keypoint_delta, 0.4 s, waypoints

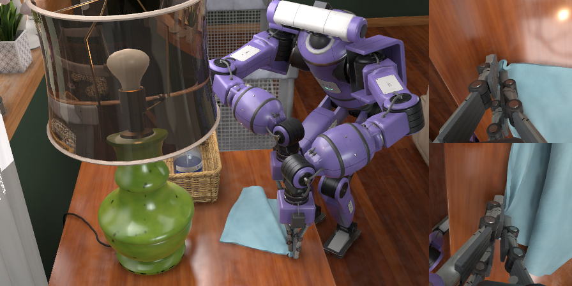R 189 1000 1234, 0 100 0, -100 0 0, 3. L 190 998 1045, 0 100 0, -100 0 -1, 0. Camera 1652, -1 54 84, 100 2 0

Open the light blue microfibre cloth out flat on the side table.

R502503500507501501493501501 L503503498495500501504500501
